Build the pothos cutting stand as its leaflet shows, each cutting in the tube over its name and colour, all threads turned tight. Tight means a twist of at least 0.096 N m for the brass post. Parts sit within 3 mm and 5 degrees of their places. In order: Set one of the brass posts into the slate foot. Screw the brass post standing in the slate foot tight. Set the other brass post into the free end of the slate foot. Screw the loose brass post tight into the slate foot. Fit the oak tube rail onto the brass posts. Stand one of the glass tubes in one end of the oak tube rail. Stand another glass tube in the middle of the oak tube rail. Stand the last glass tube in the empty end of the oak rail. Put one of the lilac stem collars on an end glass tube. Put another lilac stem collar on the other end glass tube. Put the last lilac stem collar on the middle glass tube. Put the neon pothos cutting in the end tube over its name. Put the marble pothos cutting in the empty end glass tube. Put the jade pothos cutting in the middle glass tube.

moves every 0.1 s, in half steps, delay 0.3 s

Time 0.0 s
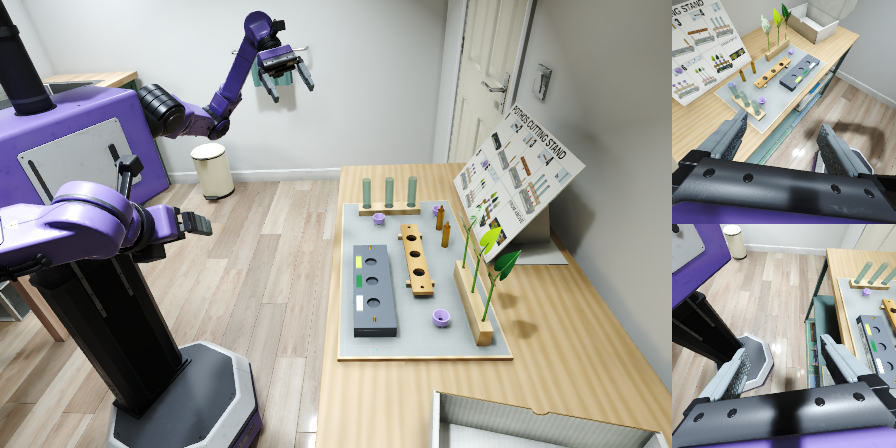C535 R427593379502566575598483512094e351553299 L468570502543565438414510450094e393600543

hold
B504500502
B515500507
B531500514
B546501520
B556501524
R510504498 L510504498 B561501526
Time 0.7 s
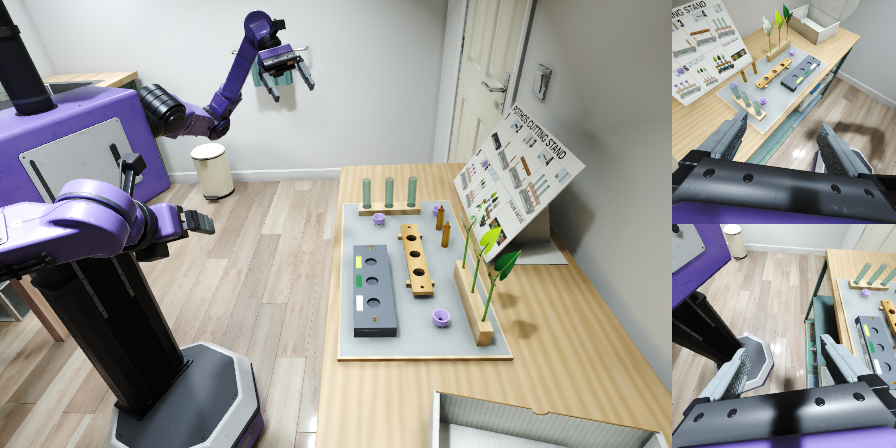C535 R431592378501566575597483514094e359553296 L471569502545565439415510449094e396600542

B561501526
B557502526
B549501523
B537501515
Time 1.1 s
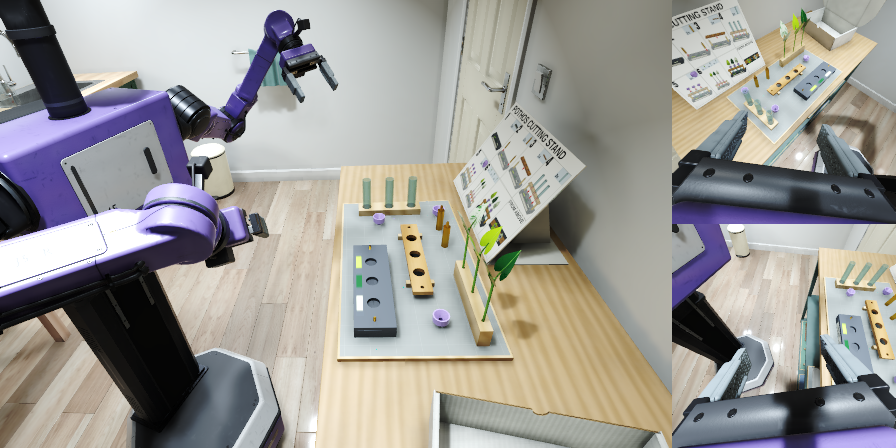C535 R455593374496566575597483520094e381553290 L487570500548566442418510444094e407600537

B521500507
hold
hold
hold
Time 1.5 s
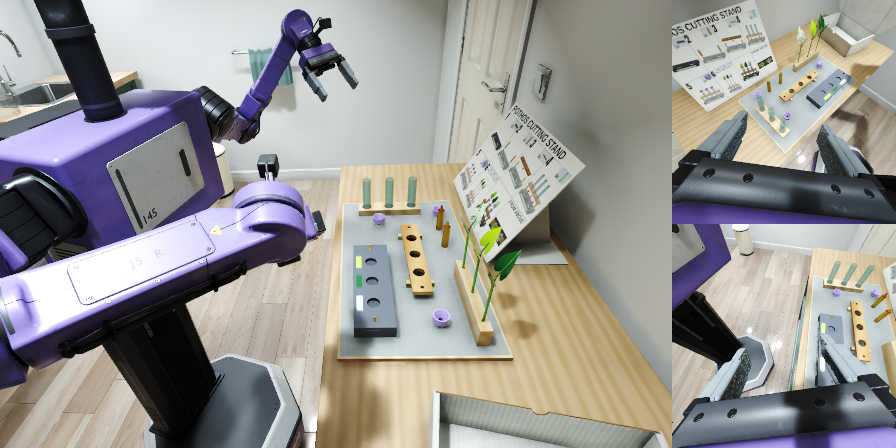C535 R476594373491566575595484526094e411553284 L501571501551566445421509439094e419600532

L500500500
hold
hold
hold
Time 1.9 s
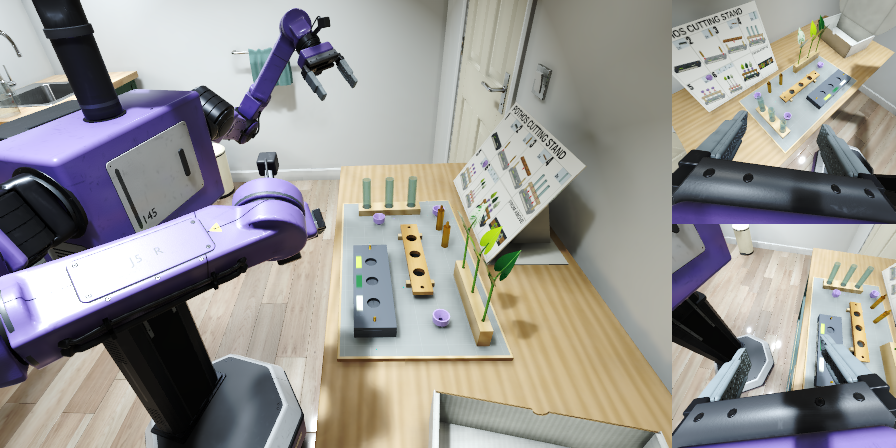C535 R474593374492566575595483525094e411553284 L498570502552565444421510439094e419600532

R496498500
hold
hold
hold
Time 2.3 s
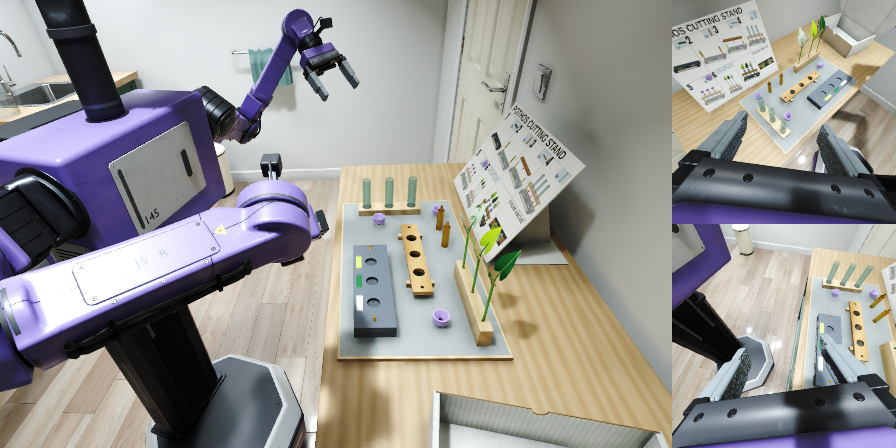C535 R475593373492566575595483525094e411553284 L500570501551565444421510439094e419600532

L521500487499486508460
L544500473498472516460
L575502455496452524460
L593504443496440531500
